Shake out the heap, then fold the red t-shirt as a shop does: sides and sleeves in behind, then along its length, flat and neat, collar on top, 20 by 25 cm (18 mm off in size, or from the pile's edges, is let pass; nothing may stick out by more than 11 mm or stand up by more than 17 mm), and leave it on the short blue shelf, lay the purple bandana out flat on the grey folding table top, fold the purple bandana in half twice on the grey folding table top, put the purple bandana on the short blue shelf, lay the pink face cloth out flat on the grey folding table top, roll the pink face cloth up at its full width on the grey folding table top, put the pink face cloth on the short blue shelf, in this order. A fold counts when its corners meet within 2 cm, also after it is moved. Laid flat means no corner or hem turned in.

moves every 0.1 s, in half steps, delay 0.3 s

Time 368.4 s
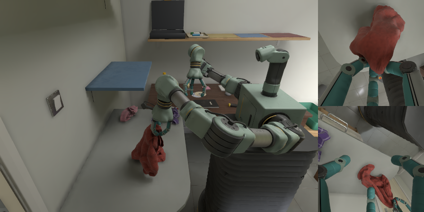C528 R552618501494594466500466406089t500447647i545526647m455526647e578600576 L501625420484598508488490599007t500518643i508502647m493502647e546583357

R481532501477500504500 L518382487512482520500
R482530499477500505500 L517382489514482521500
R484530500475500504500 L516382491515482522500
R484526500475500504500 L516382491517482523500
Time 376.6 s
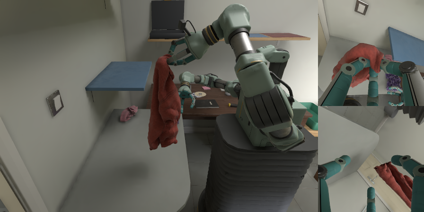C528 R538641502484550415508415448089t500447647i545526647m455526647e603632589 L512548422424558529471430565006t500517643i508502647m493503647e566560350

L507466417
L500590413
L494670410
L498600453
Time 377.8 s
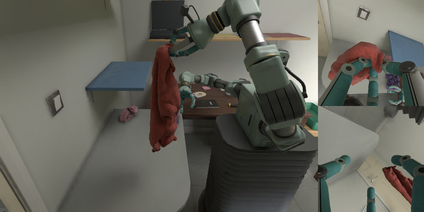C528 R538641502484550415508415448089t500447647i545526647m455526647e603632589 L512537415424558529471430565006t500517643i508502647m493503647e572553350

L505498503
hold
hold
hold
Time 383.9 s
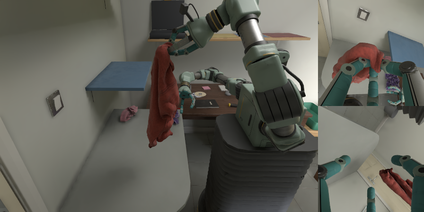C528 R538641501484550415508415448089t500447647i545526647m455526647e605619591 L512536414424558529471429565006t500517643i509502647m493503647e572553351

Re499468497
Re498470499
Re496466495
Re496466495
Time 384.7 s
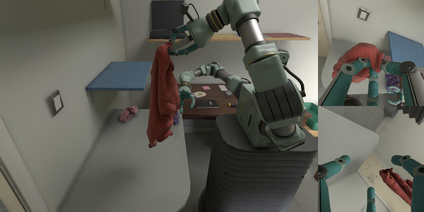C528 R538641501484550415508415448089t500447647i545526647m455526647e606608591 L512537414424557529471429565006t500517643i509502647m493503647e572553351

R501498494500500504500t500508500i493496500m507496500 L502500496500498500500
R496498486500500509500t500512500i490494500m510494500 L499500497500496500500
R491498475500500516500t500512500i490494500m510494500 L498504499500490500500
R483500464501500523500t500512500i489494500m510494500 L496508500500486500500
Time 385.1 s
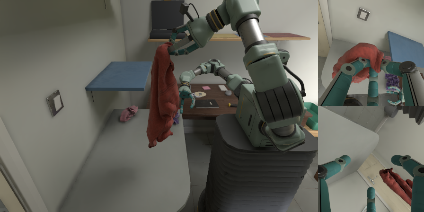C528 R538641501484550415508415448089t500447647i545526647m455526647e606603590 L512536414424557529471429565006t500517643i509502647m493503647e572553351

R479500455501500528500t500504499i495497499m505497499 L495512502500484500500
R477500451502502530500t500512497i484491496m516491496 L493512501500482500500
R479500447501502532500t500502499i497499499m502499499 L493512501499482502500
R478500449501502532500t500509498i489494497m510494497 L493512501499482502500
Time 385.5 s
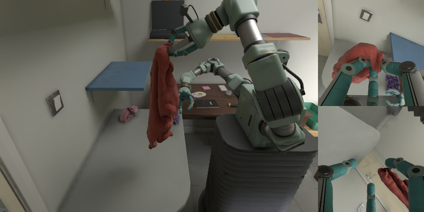C528 R536641498480549415514416448063t500461647i535520647m466520647e604601589 L511537414422558526468429563006t500517643i509502647m493503647e572553352

R479502450501502532500t500497502i504502502m496502502 L494512499502482501500
R478500449501502532500 L494512499502482501500
R478500449501502532500 L493514501500480500500
R479500447502500533500 L495514502500482500500
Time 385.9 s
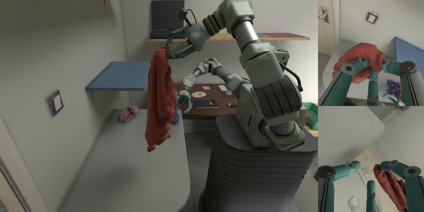C528 R531641489470544416531421447040t500470645i523514644m476514644e599600587 L509540414420557516461429559006t500517643i509502647m493503647e572552353

R480500448502500533500 L493514501500482500500
R480500448501500532500 L493512501500482500500
R480500448501502532500 L493512501500480500500
R481500451502502533500 L493512501500482500500
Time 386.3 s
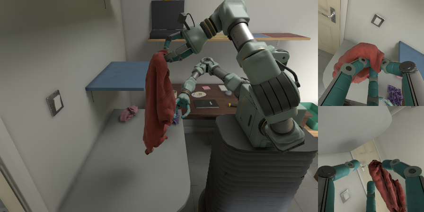C528 R527642481463539416543427447051t500466647i529516647m471517647e591598584 L508543414419558509456429555006t500517643i509502647m493503647e572551356

R483500452505504532500 L493514501500482500500
R485498453508506532500 L493514501500482500500
R484498455509508530500 L493512501499482502500
R485498457511510529500 L495512502499482502500
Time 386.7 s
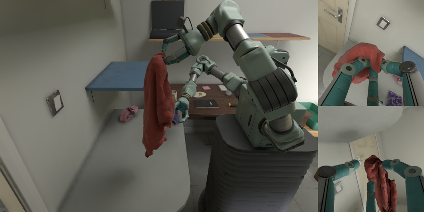C528 R523642472455532417557439446051t500466647i529516647m471517647e582594577 L506545415418558499449429549006t500517643i509502647m493503647e571549358

R485498457511510529500e444482440 L495512502499482502500
R485500457511510529500e446498445 L495512502500482500500
R485500457511508529500e449516452 L495512502500484500500
R486500458511508529500e450516450 L493512501500484500500
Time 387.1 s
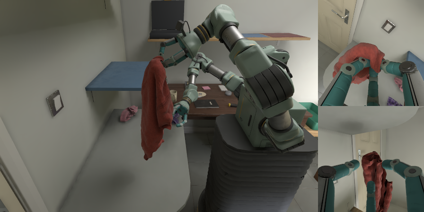C528 R519642465446528420564452440051t500466647i529516647m471517647e572586567 L504548415419557490445429544006t500517643i509502647m493503647e571548361

R487500457511508529500e450514445 L493512501500484500500
R487500457511510529500e449512438 L493512501500482500500
R485500456509508530500e451520439 L495512502500482500500
R485500456509508530500e454532447 L495512502502482501500
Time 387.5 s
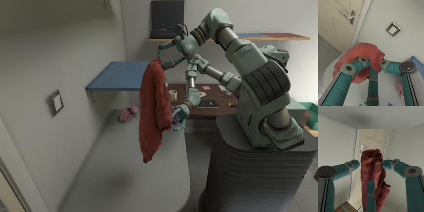C528 R516642458438523425568468434051t500466647i529516647m471517647e564586558 L502551415420557482441429538006t500517643i509502647m493503647e570547365

R485498456509508530500e457546454 L494512503502482501500
R487498457511510529500e460554460 L494512503499482502500e496492528
R487498461511508526500e467554464 L495512502500484500500e499492527
R490498467508508523500e473548470 L496508503500488500500
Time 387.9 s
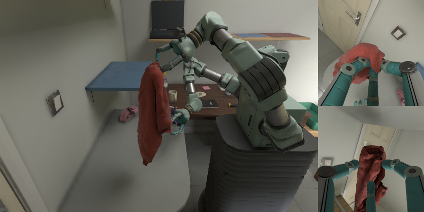C528 R513643451431516429569484429051t500466647i529516647m471517647e555589549 L501553415422558474437429532006t500517643i509502647m493503647e570546369

R495498477505504516500e483536481 L499504502500492500500
hold
hold
hold
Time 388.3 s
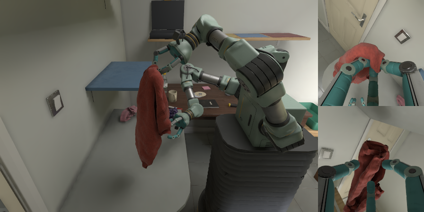C528 R510642444426510433567498426051t500466647i529516647m471517647e549597542 L500555415425558468434429526006t500517643i509502647m493503647e570544373

hold
hold
hold
hold
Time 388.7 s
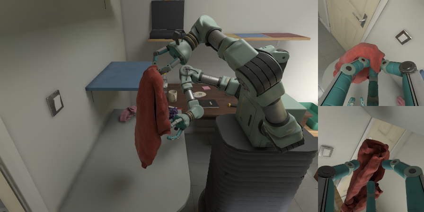C528 R510642443426508434566500425051t500466647i529516647m471517647e548600541 L499556415425557466434429526006t500517643i509502647m493503647e570544374

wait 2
R502498501
hold
L502496501
hold
R502496501
hold
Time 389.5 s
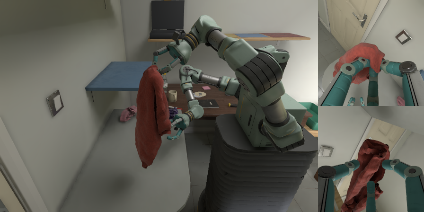C528 R510643444426508434567500425051t500466647i529516647m471517647e548600541 L499556415425558467434429526006t500517643i509502647m493503647e570544374

L504498500
hold
R502498496
R501498489
R500498479
R496498466
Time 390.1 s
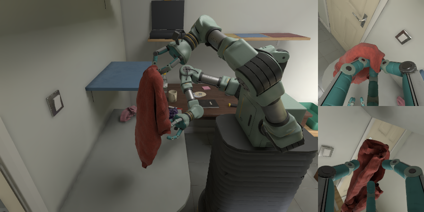C528 R510642444426508434567500425051t500466647i529516647m471517647e549600542 L499556416425558467434429526006t500517643i509502647m493503647e570544374

R492500457
R487500452e480500448
R485500453e482498449
R482500454502502501500
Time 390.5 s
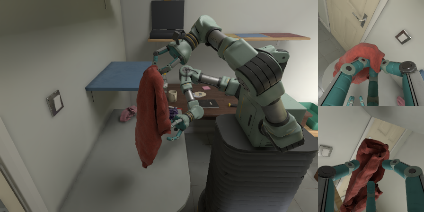C528 R510642441426508434567500425051t500466647i529516647m471517647e547600539 L500556416425557467434429526006t500517643i509502647m493503647e570544374

R480502457
R477502458
R474500461
R468500462
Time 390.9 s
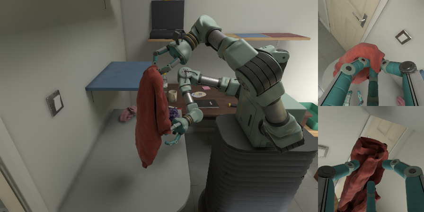C528 R507643434426508434566500425051t500466647i529516647m471517647e544600531 L499556415425558467434429526006t500517643i509502647m493503647e570544374

R467500468
R472502476e494500474
R479500484e496498482
R489498492e498496487
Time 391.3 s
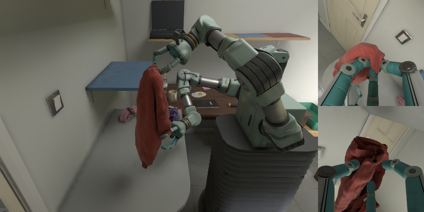C528 R502644426425508434566501425051t500466647i529516647m471517647e542601524 L499556415425558467434429526006t500517643i509502647m493503647e570544374

hold
hold
R502498501
hold
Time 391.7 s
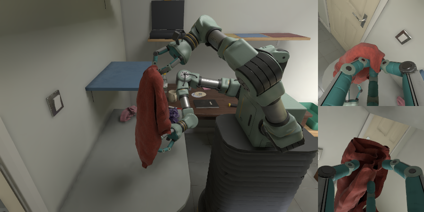C528 R497644423425508434566501425051t500466647i529516647m471517647e541601520 L499556415425557467434429526006t500517643i509502647m493503647e570544374

hold
R499498497499500497500t500506500i495497500m504497500
R497500496
R497498496t500506500m505497500
R499498497t500506500i495497500m505498500
Rt500506500i495497500m505498500
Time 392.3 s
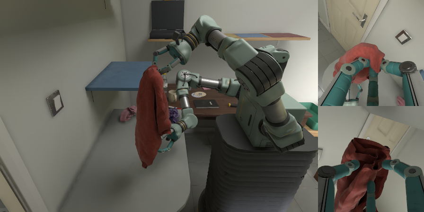C528 R497644423425509434566501425051t500466647i529516647m471517647e541601520 L499556415425558467434429526006t500517643i509502647m493503647e570544374

Rt500506500i495497500m505498500
Rt500506500i495497500m505497500
Rt500506500i495497500m505497500
Rt500506500i495497500m505497500
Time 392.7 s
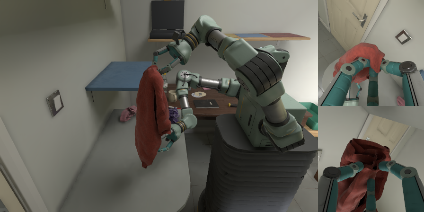C528 R496644422425509434566500425034t500476647i522512647m478513647e541601520 L499556415425558467434429526006t500517643i509502647m493503647e570544374

Rt500506500i495497500m505497500
Rt500506500i495497500m505497500
Rt500506500i495497500m505497500
Rt500506500i494497500m505497500
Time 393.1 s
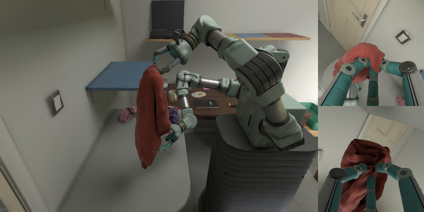C528 R496644422425509434566500425020t500483647i516509647m483510647e541601520 L499556415425558467434429526006t500517643i509502647m493503647e570544374

Rt500506499i494497499m505497499
Rt500507499i494496499m505497499
Rt500507499i494496499m505497499
Rt500502499i497498499
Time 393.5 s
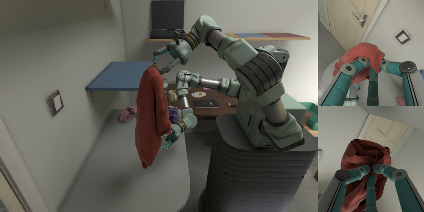C528 R496644422425509434566500425008t500490647i511506648m489507647e541601520 L499556415425558467434429526006t500517643i509502647m493503647e570544374

Rt500502498m506496499
Rm507495499
Rt500505498i495497497m504497498
Rt500514493i483490490m515491490
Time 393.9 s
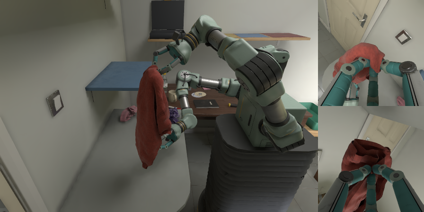C528 R496644422425509434566500425004t500492649i509506649m491506648e541601520 L499556415425558467434429526006t500517643i509502647m493503647e570544374

Rt500523487i473484480m525485479
Rt500528481i467480471m532481471
Rt500527482i467480472
hold
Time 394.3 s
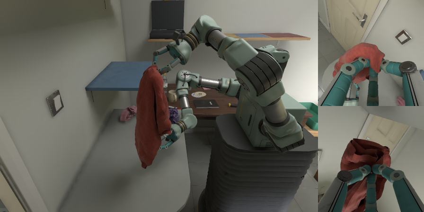C528 R496644422425509434566500425003t500492648i509506648m492506649e541601520 L499556415425558467434429526006t500517643i509502647m493503647e570544374

hold
hold
hold
hold
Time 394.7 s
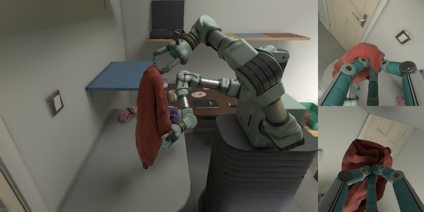C528 R496644422425509434566500425002t500493647i509506648m492506648e541601520 L499556415425558467434429526006t500517643i509502647m493503647e570544374

R504496502 L503498499
R504492509504496505500 L503498495500502500500
R506486519510494510500 L504502489500506500500
R506478531518492517500 L505504478500514500500
R507470541524490522500 L507508470500518500500
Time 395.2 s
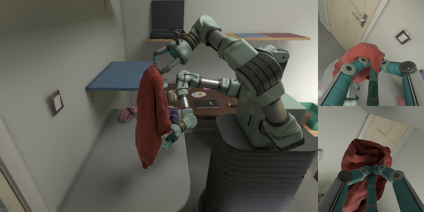C528 R496644422425509434566500425002t500493647i509506648m492506648e541601520 L499556415425558467434429526006t500517643i509502647m493503647e570544374

R507464545529488527500 L508510465500522500500
R507460545530488528500e526452548 L508512464500522500500
R507460545530488528500e528460554 L509512466500522500500
R508460543531488526500e528468557 L509512466500522500500
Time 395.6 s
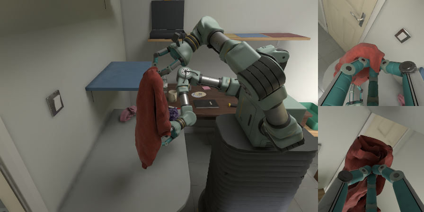C528 R497642426427509432568511428002t500493647i509506648m492506648e543596523 L500557413423558471436429530006t500517643i509502647m493503647e570546368

R508458543530486528500e531468556 L508512468500522500500
R508458539530486528500e531468551 L508512468500524500500
R509458537530486528500e533470548 L509514466500522500500
R510454533530488528500e533466543 L509514466500522500500
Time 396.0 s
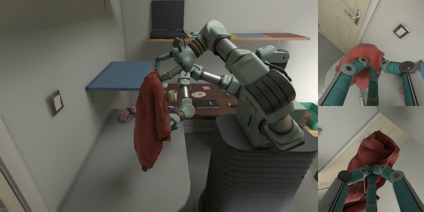C528 R498636433430510429570534437002t500493647i508506648m492506648e547588532 L500559407421558481440429537006t500517643i509502647m493503647e570551357

R508452532530488528500e535462535 L509516466500522500500
R509450530528488529500e535462533 L508514468502524501500
R510450528528488529500e536464531 L508518468500524500500
R510446528528488529500e537462529 L510518469500524500500
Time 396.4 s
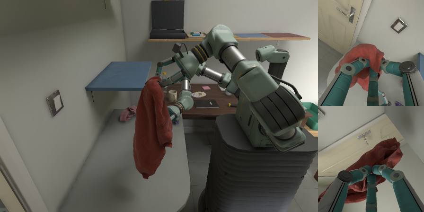C528 R499629440434513426567556451002t500493647i508506648m492506648e553582540 L501562401419558492445430545006t500517643i509502647m493503647e571558346

R510444528528488531500e539458524 L510520469500522500500
R510442528528488531500 L510520469500522500500
R511442526528488531500 L510520469500522500500
R512440525527490530500 L510520469500524500500
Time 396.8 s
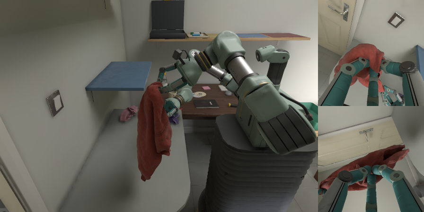C528 R501621444437515423559573466002t500493647i508506648m493506648e560575545 L502565396418558503452429552006t500517643i509502647m493503647e572565337

R510440524527490530500 L512520470500524500500
R511438522527490530500 L512522470500524500500
R509438521528488531500m531481472 L511522472500524500500
R510436519528488531500 L511524472499524502500
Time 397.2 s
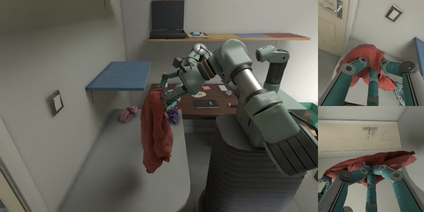C528 R502612449440517422546587483002t500493647i508506648m493506648e567567548 L504569391420558514459429558006t500517643i508502647m493503647e575573329

R511434517527488530500 L511524472501524503500
R512434516525490530500 L512524474500522500500
R509442512522492526500 L510520478500518500500
R509454509519494519500 L509516484500514500500
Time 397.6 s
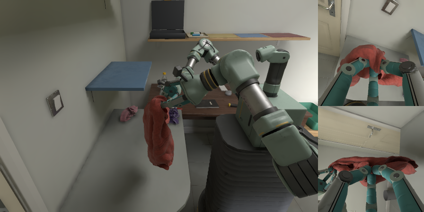C528 R503602452442519421530595500002t500493647i508506648m493506648e575561551 L505573386422558525468429563006t500517643i508502647m493503647e578581322

R506472506511496513500 L505508491500510500500
hold
L502498501500502500500
hold
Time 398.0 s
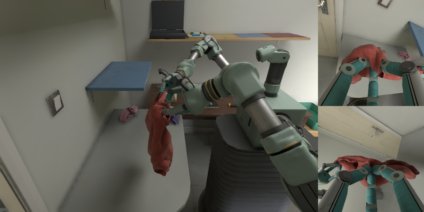C528 R505592454443521421515598515002t500493647i508506648m493506648e581557552 L506578382426557534475429566006t500517643i508502647m493503647e582588318

hold
hold
hold
L504496502
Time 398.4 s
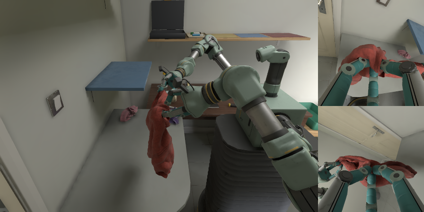C528 R505591454443521421512598517002t500493647i508506648m493506648e581556553 L506578381426558536477429567006t500517643i508502647m493503647e582589317

R504498500 L503496504
hold
hold
R504496502
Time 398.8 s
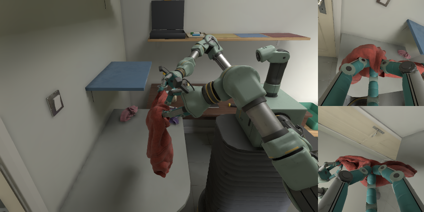C528 R505591454443521421512598517002t500493647i508506648m493506648e581556553 L507578381426558536477429567006t500517643i508502647m493503647e582589317

hold
hold
hold
hold
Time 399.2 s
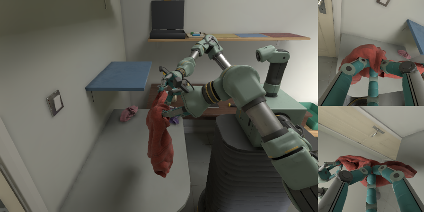C528 R505591454443521421512598517002t500493647i508506648m493506648e582556553 L506578382426558536477429567006t500517643i508502647m493503647e582589317

R504498502
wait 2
R504490500504498505500 L504498505
R503478499508496511500 L503500506
R503460495516494520500 L504506509
R502448492521492528500 L503508511
R503438490526490535500 L504510514
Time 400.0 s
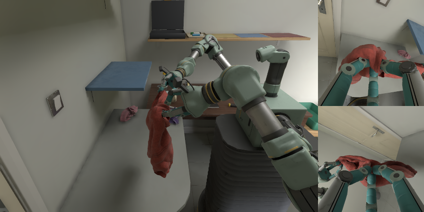C528 R505591454443521421512598518002t500493647i508506648m493506648e582556553 L506578382426558536477429567006t500517643i508502647m493503647e582589317

R503436490527488538500 L504510514
R503436490527488538500 L503512515
R502436492527488538500 L501512514
R502436492527490538500 L501512514
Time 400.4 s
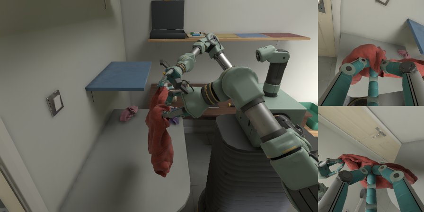C528 R505583453444522420497596529002t500493647i508506648m493506648e583554552 L507580383426557536477429567006t500517643i508502647m493503647e582589317

R502434492527490538500 L504512514
R503434490527488538500 L504512514
R504434489527488538500 L504512514
R503436490527488538500 L502512513
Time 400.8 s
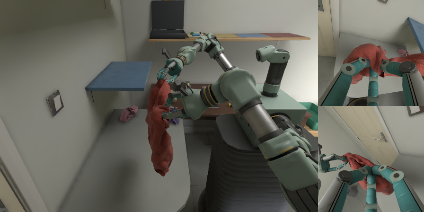C528 R505573451444523420475587543002t500493647i508507648m493506648e583555552 L507582385426558536477429567006t500517643i508502647m493503647e581590317

R503434490527490538500 L501512514
R504436489527488538500 L504512514
R504434489527488538500 L504512514
R504436489527488538500 L504512514
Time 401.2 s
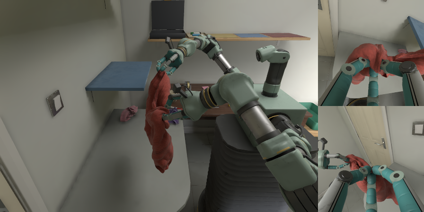C528 R505562449444524421454571554002t500493647i508507648m493506648e581556551 L507585387426557536477429567006t500517643i508502647m493503647e581591317

R503434490527490538500 L502510513
R503436490527490538500 L503512515
R503436490526490537500 L504512514
R504442493524490531500 L504510514
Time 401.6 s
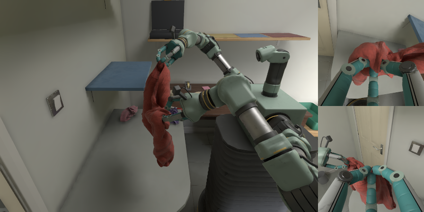C528 R505552447444525421437550560002t500493647i508507648m493506648e578555548 L507588389426557536477429567006t500517643i508502647m493503647e580591317

R503454495518492526500 L503506511
R504470497512494516500 L502502508
hold
R504492502503500504500
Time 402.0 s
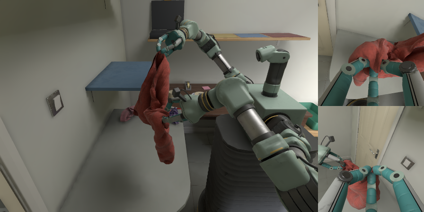C528 R505542445444526421426526562002t500493647i508507648m493506648e577553544 L507590391426558536477429567006t500517643i508502647m493503647e579592318

hold
hold
hold
hold
